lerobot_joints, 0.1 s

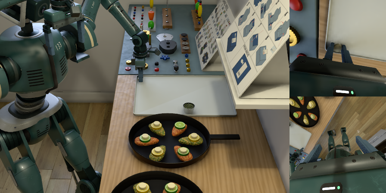R joints 159 15 -117 76 -27 105 -126, 346 -67 475, 0 0 -100, 0 -100 0, 110. L joints 52 131 -95 125 93 -48 30, 118 529 16, 1 0 -100, 63 -77 0, 24. Torso joints 393. Base. Camera 1304 -783 1014, -56 63 -53, 75 66 -1
{"right_j1.pos": 158.5, "right_j2.pos": 14.8, "right_j3.pos": -116.7, "right_j4.pos": 76.3, "right_j5.pos": -26.7, "right_j6.pos": 105.1, "right_j7.pos": -126.3, "right_grip.pos": 100, "left_j1.pos": 51.6, "left_j2.pos": 131.4, "left_j3.pos": -95.0, "left_j4.pos": 124.7, "left_j5.pos": 92.7, "left_j6.pos": -47.5, "left_j7.pos": 30.3, "left_grip.pos": 22, "t1.pos": 393.1, "forward.pos": 0.0, "left.pos": 0.0, "turn_left.pos": 0.0}

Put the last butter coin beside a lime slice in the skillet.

{"right_j1.pos": 158.5, "right_j2.pos": 14.8, "right_j3.pos": -116.7, "right_j4.pos": 76.3, "right_j5.pos": -26.7, "right_j6.pos": 105.1, "right_j7.pos": -126.3, "right_grip.pos": 100, "left_j1.pos": 51.6, "left_j2.pos": 131.6, "left_j3.pos": -94.8, "left_j4.pos": 124.7, "left_j5.pos": 93.0, "left_j6.pos": -47.7, "left_j7.pos": 30.1, "left_grip.pos": 20, "t1.pos": 393.1, "forward.pos": -0.2, "left.pos": 0.2, "turn_left.pos": 0.0}
